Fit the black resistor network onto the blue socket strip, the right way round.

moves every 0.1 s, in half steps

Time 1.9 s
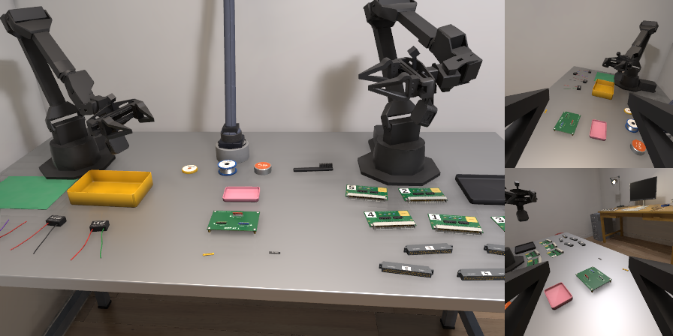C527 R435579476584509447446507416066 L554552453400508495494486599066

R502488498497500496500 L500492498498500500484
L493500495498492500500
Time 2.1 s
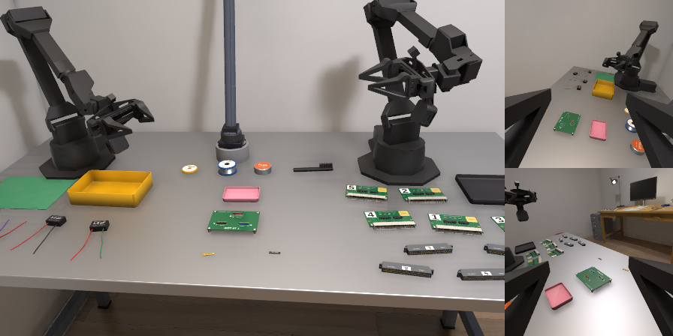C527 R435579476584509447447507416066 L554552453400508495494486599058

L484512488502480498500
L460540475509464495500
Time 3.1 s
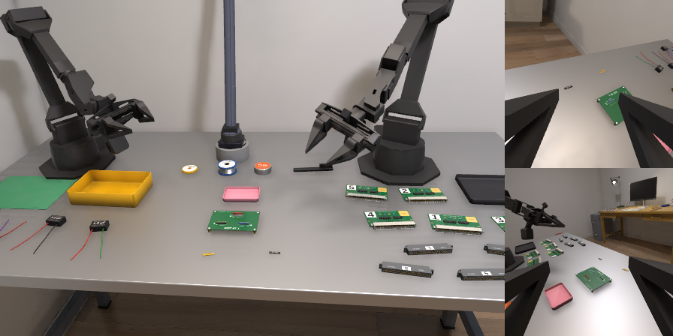C527 R435579476584509447447507416066 L526588434433552447427468561050

L416594430515430448500
L413596433507426447500
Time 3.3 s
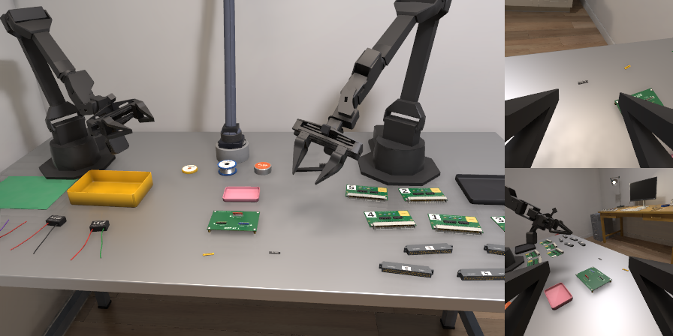C527 R435579476584509447447507416066 L520597428453564439413478544050

L419588438498430452500
L432574444491444461500
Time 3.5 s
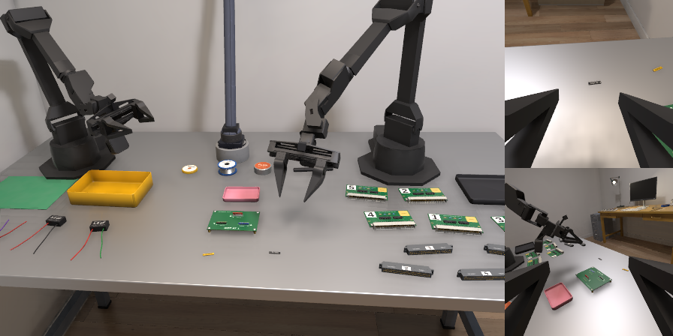C527 R435579476584509447447507416066 L514605424475569432404492526050

L453556452491462477500
L469540460492478489500
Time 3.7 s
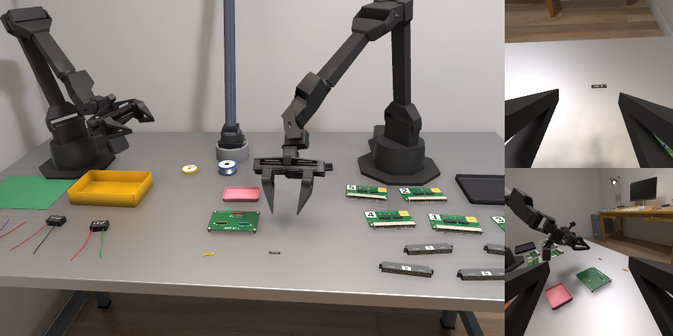C527 R435579476584509447447507416066 L511611421488569428401500517050

L477524467
L482512472
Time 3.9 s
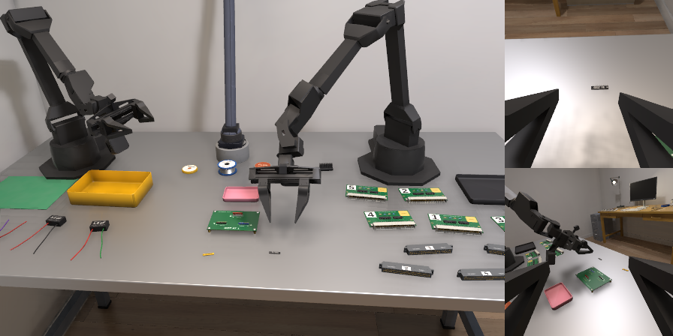C527 R435579476584509447447507416066 L510615419490569428401501514050

L485504478
L489496479
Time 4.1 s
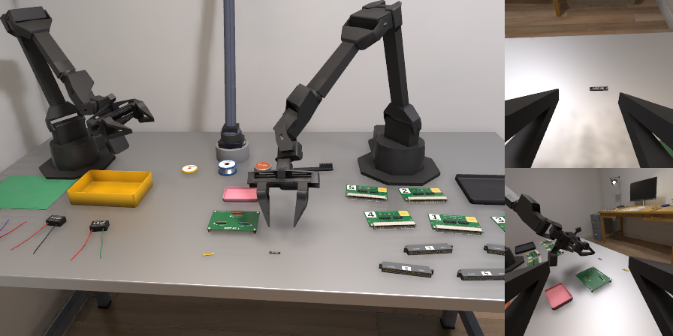C527 R435579476584509447447507416066 L509616418491568428401502514050

hold
hold
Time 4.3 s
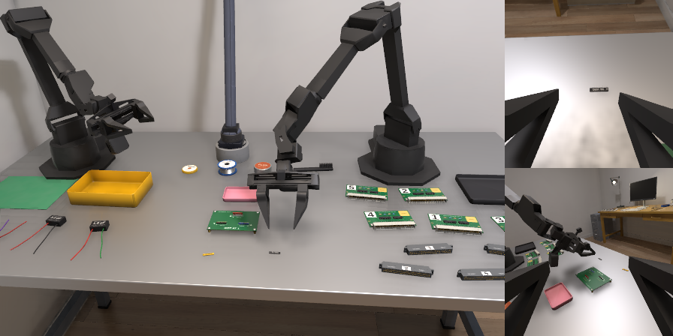C527 R435579476584509447447507416066 L509616417491568428401502514050

L491486489
hold
L490490487497498504481
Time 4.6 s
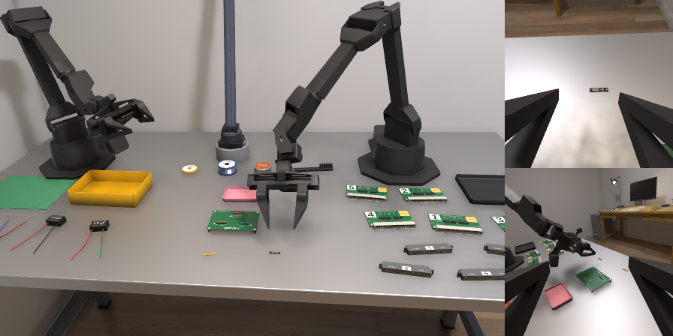C527 R435579476584509447447507416066 L509617417491568428401502514050

L485504478499494510500
L478518469500492514500
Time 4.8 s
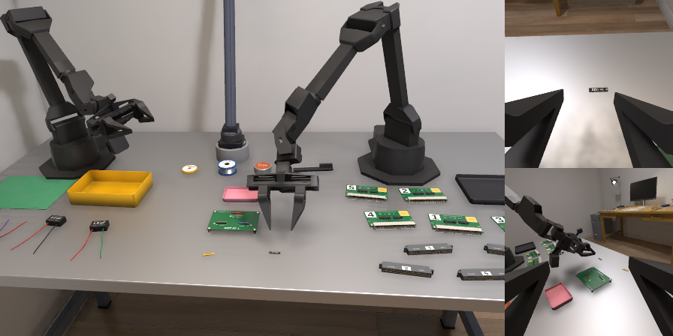C527 R435579476584509447447507416066 L509618417491569428401501513038

L477526463500492516500
L477524465500492514500
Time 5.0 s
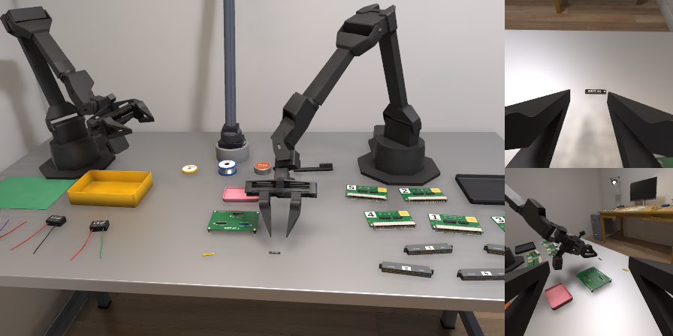C527 R435579476584509447447507416066 L507621415490569428401497511031

L482514470
L483504478499496508500
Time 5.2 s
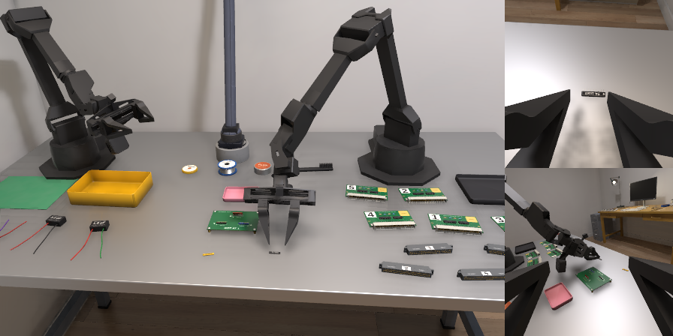C527 R435579476584509447447507416066 L507624413490569429401495509031

hold
L488488487
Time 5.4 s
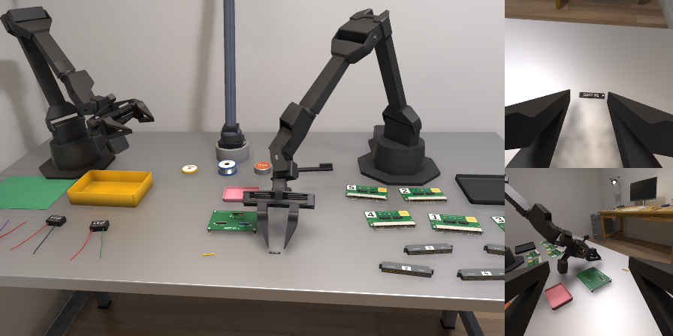C527 R435579476584509447447507416066 L506625412490570429400494508031

hold
hold
L490486485
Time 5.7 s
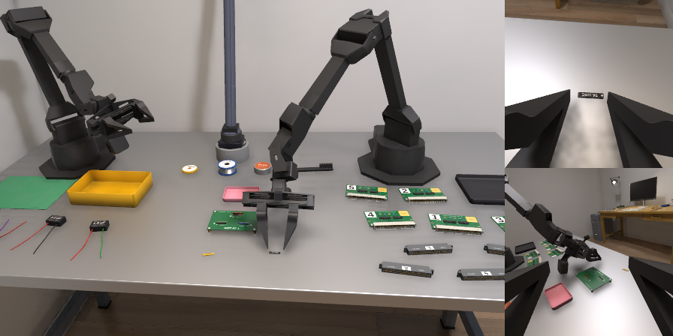C527 R435579476584509447447507416066 L506625412490570429401494508031

L488488483
L487490481
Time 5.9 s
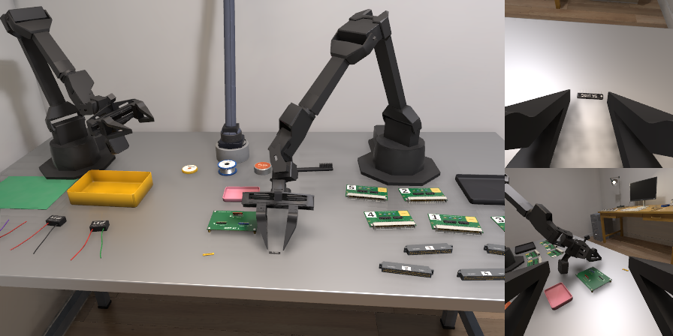C527 R435579476584509447447507416066 L506625412490570429401494508031

hold
L490486485
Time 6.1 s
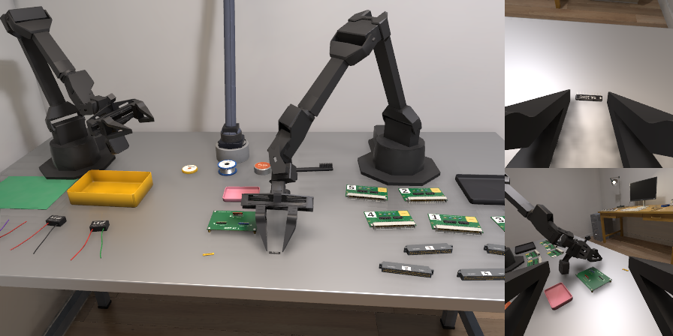C527 R435579476584509447447507416066 L505626411490570429401494508031

hold
hold
hold
L494484487
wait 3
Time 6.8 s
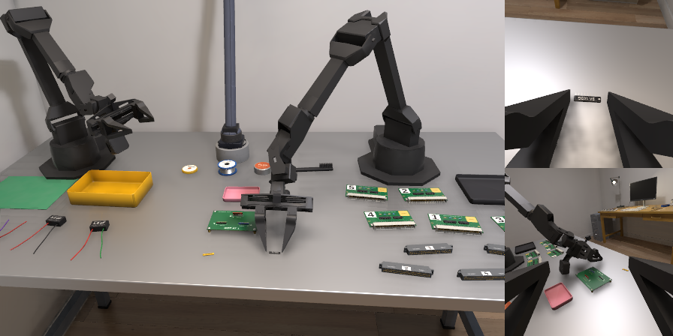C527 R435579476584509447447507416066 L505626411490570429401494508031

hold
L494482489497500504489
L495480491
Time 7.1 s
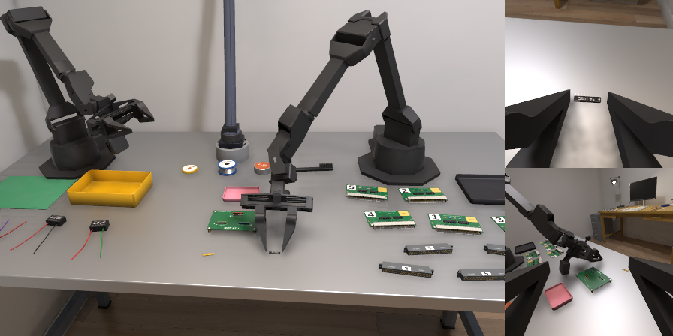C527 R435579476584509447447507416066 L505626411490570429401494508029

hold
L495480491497498504495
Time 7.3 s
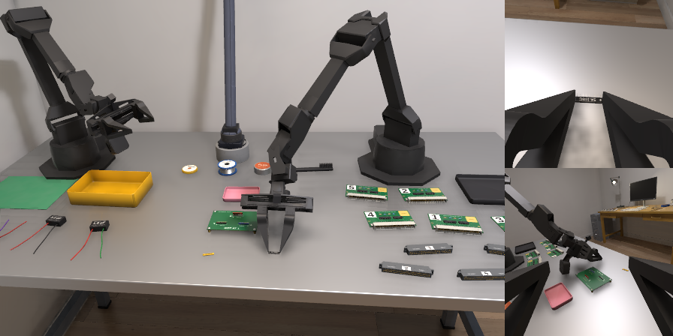C527 R435579476584509447447507416066 L505626411490570429401494508022

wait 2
L495450493493500509500
L493422495489504509500
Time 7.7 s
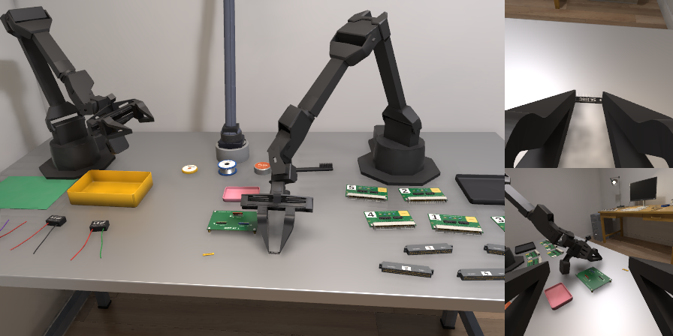C527 R435579476584509447447507416066 L505626411490570429401494508022

L491406505484524488500
L486408520481548460500
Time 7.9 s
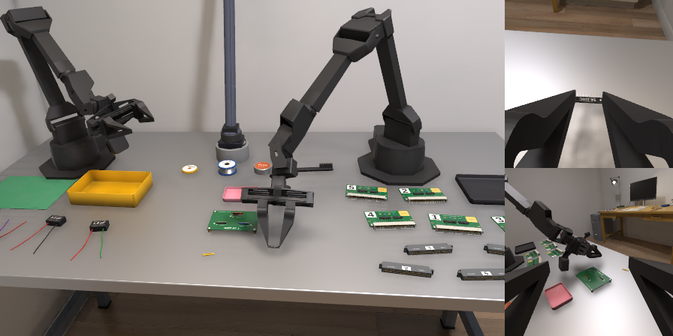C527 R435579477584509447447507416066 L505620411488568428401495512022

L482428533482566438500
L477446541482572428500
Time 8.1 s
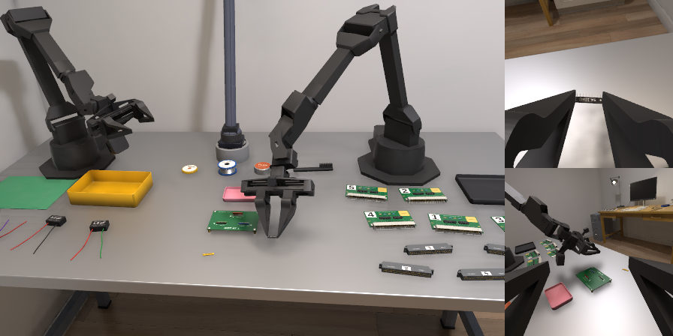C527 R435579476584509447447507416066 L504616413487567427405514529022

L477458541484572425500
L481464539486572423500
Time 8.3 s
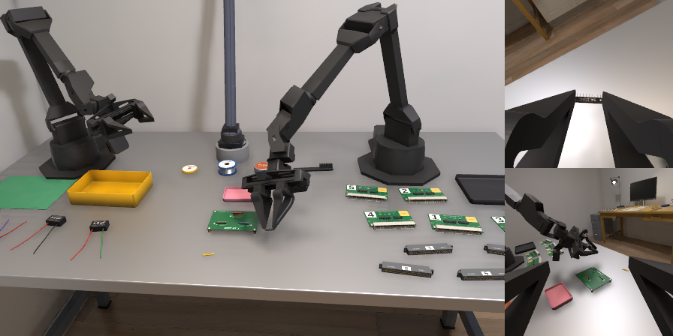C527 R435579476584509447447507416066 L503615415487567427415530543022

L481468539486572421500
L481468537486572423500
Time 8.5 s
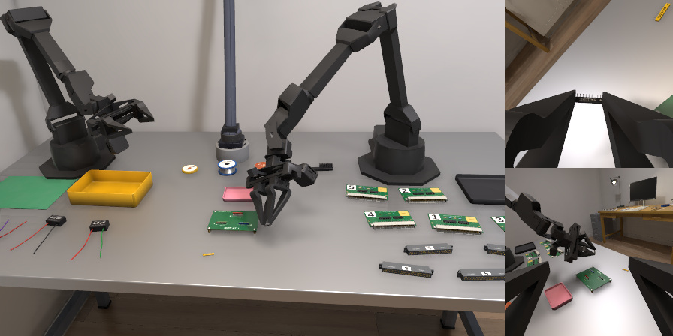C527 R435579476584509447447507416066 L502614419488568427442555561022

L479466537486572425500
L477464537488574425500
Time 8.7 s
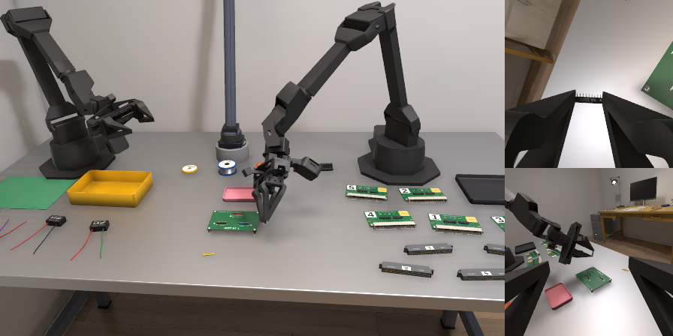C527 R435579476584509447447507416066 L502614423489568428471567568022

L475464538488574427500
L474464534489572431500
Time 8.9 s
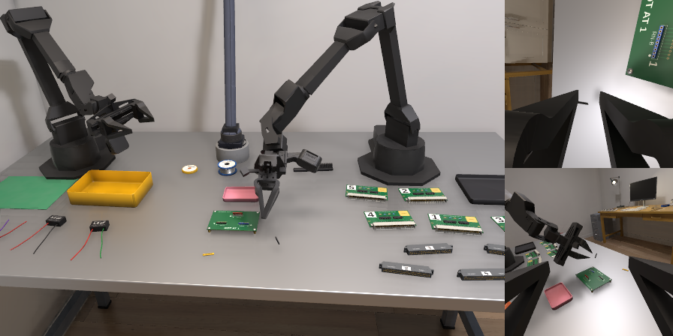C527 R435579476584509447447507416066 L501614426490569429504572569018

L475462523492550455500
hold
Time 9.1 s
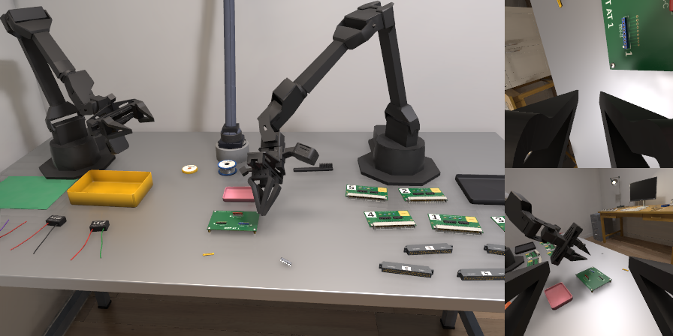C527 R435579476584509447447507416066 L500614429490570429530570565018

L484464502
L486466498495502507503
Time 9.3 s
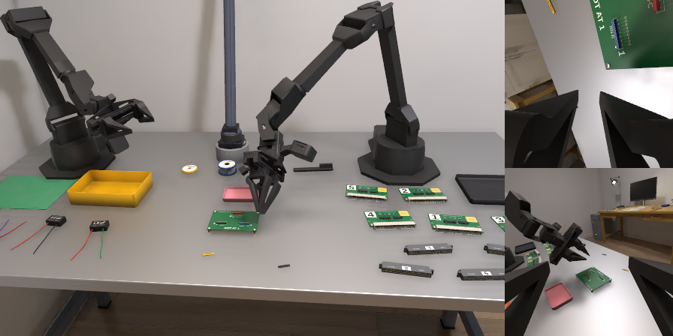C527 R435579476584509447447507416066 L500614429491570430534569564018

hold
hold
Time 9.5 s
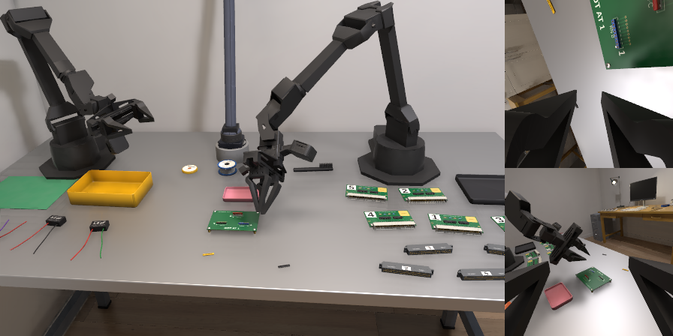C527 R435579476584509447447507416066 L500614429491570429534569564021

L498484488501480520529
L505486479503458538500
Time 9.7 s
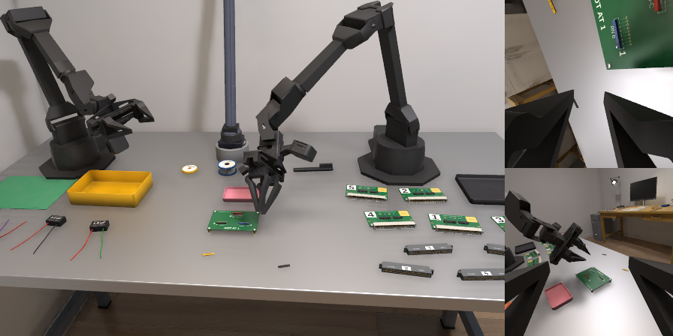C527 R435579476584509447447507416066 L500614429491570429534569564025

L511486464506432560500
L516488450506414574500
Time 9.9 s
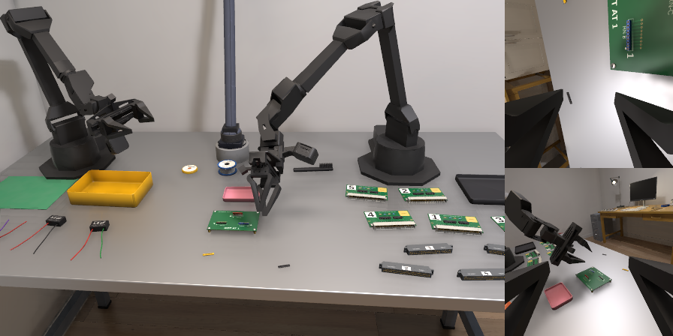C527 R435579476584509447447507416066 L501614428493571430511571570048

L519490443505402582500
L519492441503396586500
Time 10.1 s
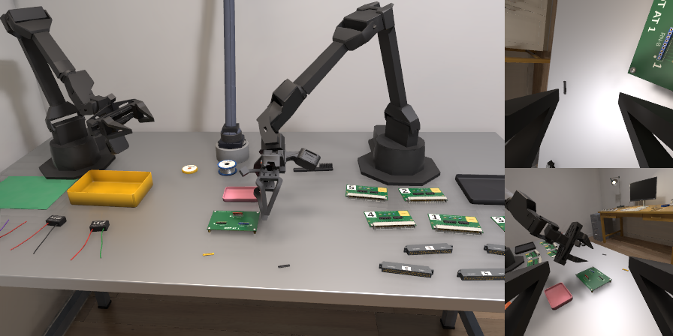C527 R435579476584509447447507416066 L503615424496571430476567570050

L519490443501396587500
L519490443499396587500
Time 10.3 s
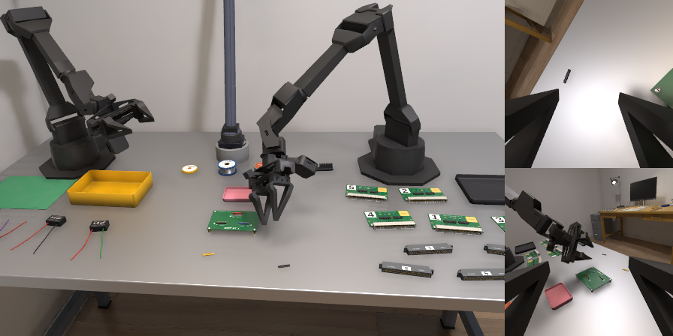C527 R435579476584509447447507416066 L505615420500572431441556558050

L519490443497396585500
L519490443495398583500
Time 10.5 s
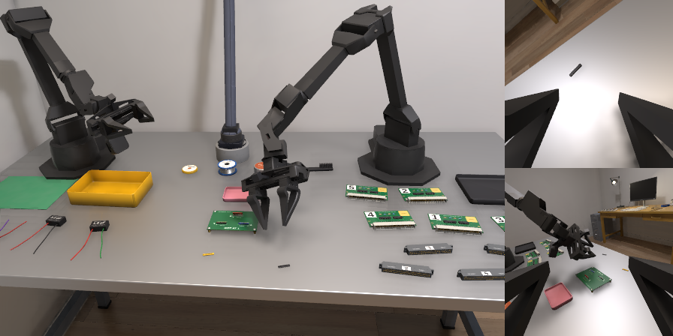C527 R435579476584509447447507416066 L507616416503573431415539537050

L515492446494408575500
L511494448492422564500
